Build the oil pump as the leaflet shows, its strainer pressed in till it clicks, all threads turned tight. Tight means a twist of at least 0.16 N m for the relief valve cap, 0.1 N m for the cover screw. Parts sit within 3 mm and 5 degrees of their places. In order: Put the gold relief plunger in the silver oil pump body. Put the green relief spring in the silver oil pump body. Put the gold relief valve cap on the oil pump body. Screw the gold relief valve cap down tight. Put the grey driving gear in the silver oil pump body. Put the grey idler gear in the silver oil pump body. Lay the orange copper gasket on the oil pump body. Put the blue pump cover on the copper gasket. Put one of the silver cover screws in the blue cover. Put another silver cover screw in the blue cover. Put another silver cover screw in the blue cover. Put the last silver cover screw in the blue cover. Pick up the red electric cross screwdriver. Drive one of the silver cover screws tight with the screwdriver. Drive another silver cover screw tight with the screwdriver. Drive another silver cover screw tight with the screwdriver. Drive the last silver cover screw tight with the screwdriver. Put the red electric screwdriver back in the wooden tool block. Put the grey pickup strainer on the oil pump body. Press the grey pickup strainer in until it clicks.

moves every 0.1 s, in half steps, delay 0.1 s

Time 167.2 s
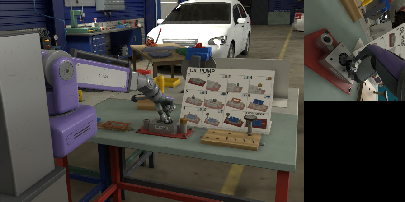C515 R516620622534593486539500592012t515525622i515571623m507533570r492529564l483531557e477565583

Rt500499500i500499500r500500499
R499500497t500498500i500501500r500500499
Ri500502500
hold
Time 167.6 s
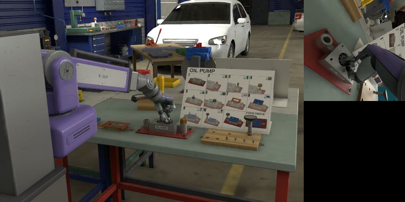C515 R516620622534593486539500592013t515524622i515572623m507533570r492529565l483531557e477565582

hold
hold
hold
R500490500502498501500t500502500i500499500m499504517r499503513l499501514
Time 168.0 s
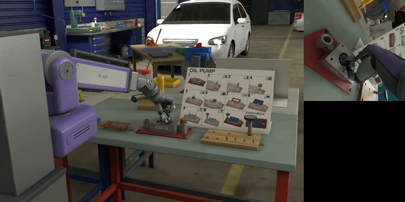C515 R515620622534593486539500592015t515523622i515574623m507533570r492529565l483531557e477565582

R498484499t500504500i500496500
R498484499
Rt500504500
Rt500503500i500497500
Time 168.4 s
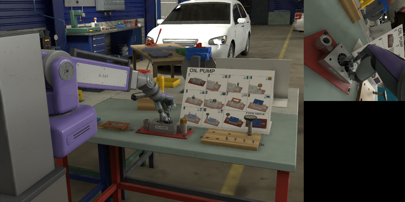C515 R515618622534593487538500593012t515526622i515571623m506536586r491532578l481532570e477563582

Rt500503500i500497500
Rt500503500i500497500
Rt500503501i500496500
Rt500503500i500496499
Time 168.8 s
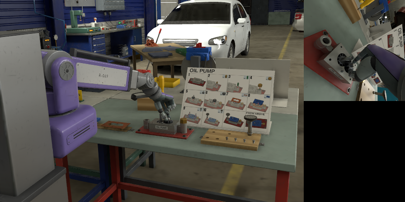C515 R515618622534593487538500593007t515530622i515567623m506536586r491532578l481532570e477563582

Rt500504500i501495499
Rt500505500
Ri500501500
Rt500502499i499503501
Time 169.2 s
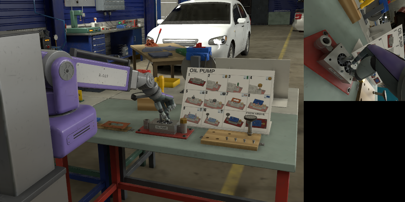C515 R515618622534593487538500593000t515534622i516562622m506536586r491532578l481532570e477563582

Rt500506497i500498500m500499497r500499497l501500498
Rt499502500i499503501m500500501r500499500l501500501
Rt499502501i500499500m500500501
Ri500498500r500500501
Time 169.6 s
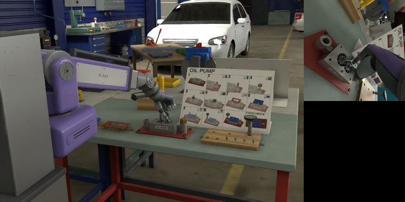C515 R515618622534593487538500593000t515538621i515565623m506536586r491531578l482532569e477563582

Rt500503500i501496499l500501501
Rt500504500i500495499
Rt500504500i500497500
Rt500504500i499503501
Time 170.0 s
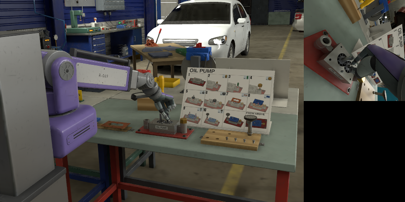C515 R515618622534593487538500593000t515539622i516560622m506537587r491531579l481532570e477563582

Rt500504500i500503501
Rt500504499i500499500
Rt500494499i500499500
R501496498t500490499i500503500
Rt500489499i499506501
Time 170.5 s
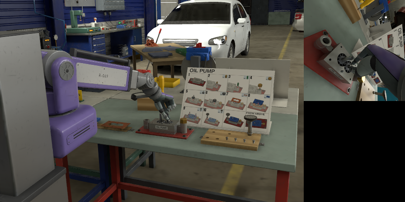C515 R515618622534593487538500593000t515539623i516561622m506537587r491531579l481532571e477563582

hold
hold
hold
hold
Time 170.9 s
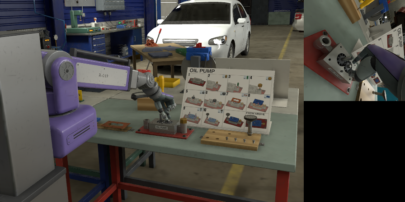C515 R515617622534593487538500593008t515529622i515567623m506536587r491531579l481532571e477563582

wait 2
R478480507501504506500t500497500i500503500
R455464516505508511500t500493500i500507500
R426474527510514517500t500490500i500510500
R410498533513518521500t500489500i500511500
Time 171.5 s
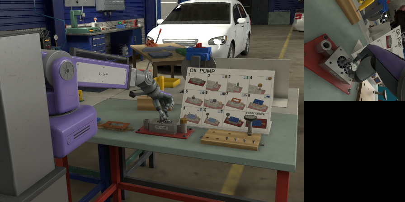C515 R511614624531594487540500592012t515526622i515569623m506536587r491531579l481532571e475560583

R398518537513518523500t500489500i500511500
R398524537513516523500t500488500i500511499
R399522535511512522500t500488500i500511499
R398518537511506520500t500488500i500511498
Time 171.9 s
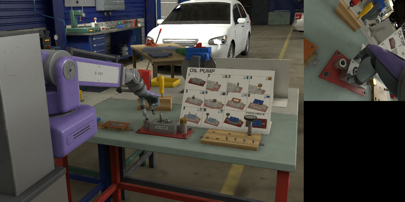C515 R493616630517598492550499587032t515513622i515583623m506536587r491531579l481532571e463560587

R396512536508500517500t500489500i500511498
R395508537507494514500t500489500i500511498
R396504538505486513500t500491500
R399504538505482511500
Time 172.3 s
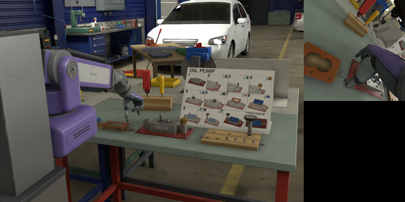C515 R473619638506600497552500586053t515499622i515597620m506536587r491531579l481532571e451562590

R414512531504482508500
R433520524503486507500
R462520513
R484512506501496503500
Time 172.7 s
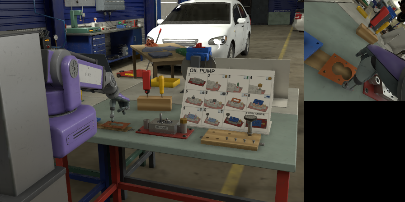C515 R456621644501600500543500590060t515493622i515601619m506536587r491531579l481532571e441564594

R500504500
R503500499
hold
hold
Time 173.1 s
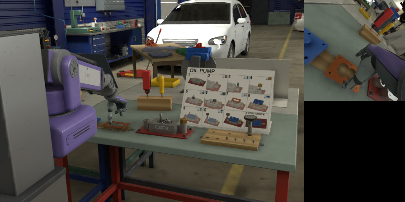C515 R453623645500600500541500591060t515493622i515601619m506536587r491531579l481532571e441565595

Ri501500500
Rt500499500i503501500m499506511
Rt500498500i505502500m498521527
Rt500497500i506503499m499550534
Ri506502500m501559525
Rm502544510
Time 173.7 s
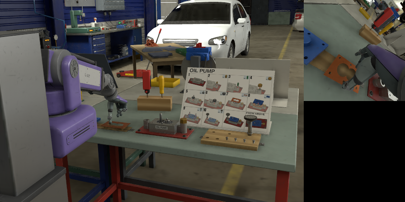C515 R454623645500600500541500591073t515491622i520602619m504557613r491531579l481532571e441566595

Rm502526500
hold
hold
R500516490500498500500t500502500m500499500
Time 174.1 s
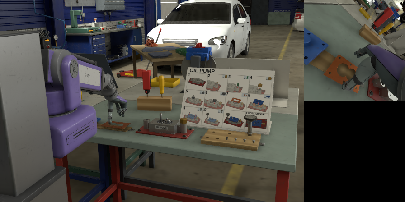C515 R454623645500600500541500591093t515490622i524603619m507604623r491531579l481532571e441565595

R500532483t500506501i500498501m500496501r500500498l501500499
R498538484500498500500t500501500i500499500m500498500r500500499l501500500
R498532492t500502500m500499500
R499518497t500506501i500497501m500497500r500499498l501500499
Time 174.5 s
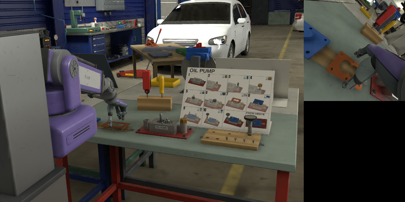C515 R453628643500600500540500592093t515493622i524602620m507602623r491531578l482532570e441569593

R501508498t500501500i500499500m500499500r500500499l500500501
Rt500499499r501500500
Rt500497499m500501500r500500501
Rm500501500
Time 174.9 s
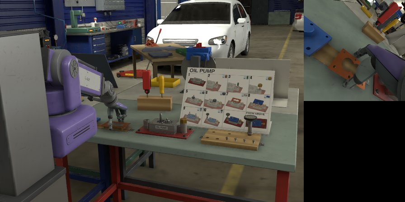C515 R453631643500600500540500592091t515495622i524600620m506601623r491531578l482532570e441571593

Ri498497501m498495501
Ri498495501
Rm498495500r500500499
Ri500495501m498495500
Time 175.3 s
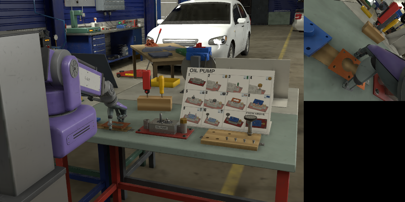C515 R453631643500600500540500592089t515493622i522597621m505597624r491531579l481532571e441571593

Ri500495501m499495500
Ri500495501m499495500
Ri500495501m500495500
Ri500495501m500495500
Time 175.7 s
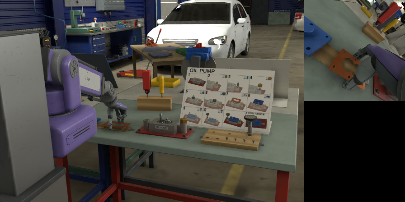C515 R453631643500600500540500592083t515493622i522591622m503591624r491531578l481532571e441571593

Ri500495501m500495500
Ri499495501m500495500
Ri499495500m500495499
Ri499495500m500495499
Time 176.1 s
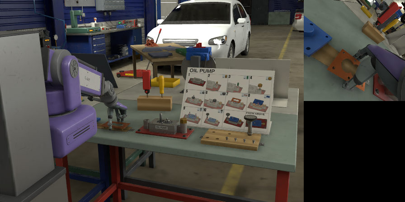C515 R453631643500600500540500592078t515493622i522586623m503586624r491531578l481532571e441571593

Ri500495500m501495499
Ri500495500m501495499
Ri500495500m501496500
hold
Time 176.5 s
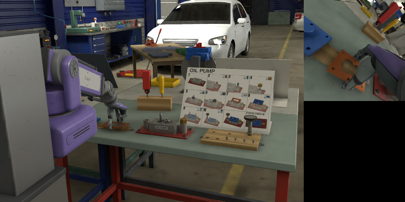C515 R453631643500600500540500592076t515491622i521583623m504582623r491531578l481532571e441571593

Ri501496500m500498500
hold
hold
R509484497
R522468493
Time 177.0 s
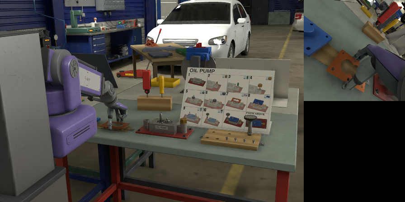C515 R453631643500600500540500592076t515491622i522582623m504582623r491531578l481532571e441571593

R546456485498502499500
R568452478497506501500
R588448473497508501500
R600446471497508501500
